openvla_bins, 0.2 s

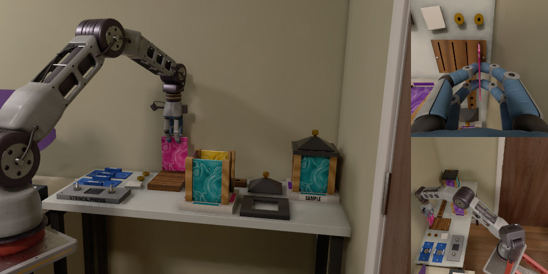R -121 8 1479, -1 97 26, 15 -25 96, 0, tips 18 -6 145, 18 7 146, -18 6 146, -18 -6 146. Base. Camera 470, 1 -98 -20

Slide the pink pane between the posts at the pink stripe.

135 112 114 128 105 121 0 128 128 128 128 128 128 128 128 128 128 128 128 128 128 128
